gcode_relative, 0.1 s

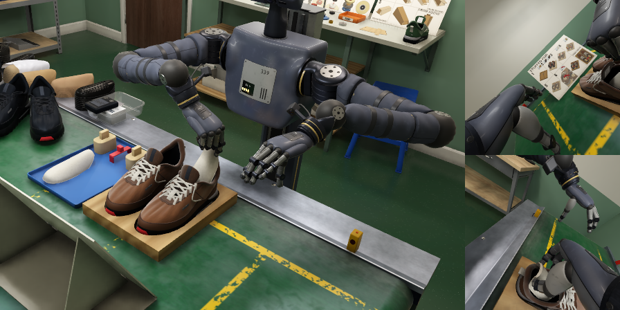R 455 94 966, -13 0 -99, 2 100 0, 19, tips 15 21 125, 15 64 126, 7 45 62, -10 42 56, -22 42 51. L 519 302 1002, 44 -7 -90, -85 31 -44, 96, tips 15 12 123, 21 -106 124, 4 -106 125, -13 -107 122, -28 -104 102. Base. Camera 1322 759 1608, -71 -49 -51, -61 79 9

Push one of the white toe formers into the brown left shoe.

T1 G91 G1 X0.0 Y0.0 Z0.0 A0.0 B0.0 C0.0 S4.2
